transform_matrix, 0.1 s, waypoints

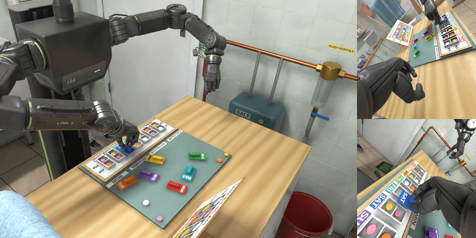R 399 -70 61, 1 0 -100, 0 100 0, 7, tips 12 28 104, 20 47 106, 5 48 105, -8 34 48, -18 34 44. L 469 315 132, 1 0 -100, -50 87 -1, 10, tips 15 -24 91, 15 -55 92, 5 -36 62, -8 -34 55, -18 -33 50. Base. Camera 967 -589 699, -47 68 -57, 80 60 5
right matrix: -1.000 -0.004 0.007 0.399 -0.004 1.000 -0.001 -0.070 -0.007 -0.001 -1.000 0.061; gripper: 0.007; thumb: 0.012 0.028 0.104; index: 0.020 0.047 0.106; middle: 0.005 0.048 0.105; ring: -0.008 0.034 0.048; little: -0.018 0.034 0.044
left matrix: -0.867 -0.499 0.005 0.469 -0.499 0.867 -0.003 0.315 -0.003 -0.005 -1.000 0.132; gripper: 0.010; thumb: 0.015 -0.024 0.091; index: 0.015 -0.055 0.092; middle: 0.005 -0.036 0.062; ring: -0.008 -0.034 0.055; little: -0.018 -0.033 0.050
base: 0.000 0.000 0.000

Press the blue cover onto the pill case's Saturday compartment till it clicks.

right matrix: -1.000 0.004 -0.006 0.381 0.004 1.000 -0.004 -0.101 0.006 -0.004 -1.000 0.054; gripper: 0.000; thumb: 0.014 0.045 0.098; index: 0.018 0.037 0.101; middle: 0.005 0.042 0.101; ring: -0.008 0.034 0.047; little: -0.018 0.034 0.043
left matrix: -0.867 -0.499 0.005 0.469 -0.499 0.867 -0.002 0.316 -0.003 -0.004 -1.000 0.131; thumb: 0.015 -0.023 0.091; little: -0.018 -0.032 0.049
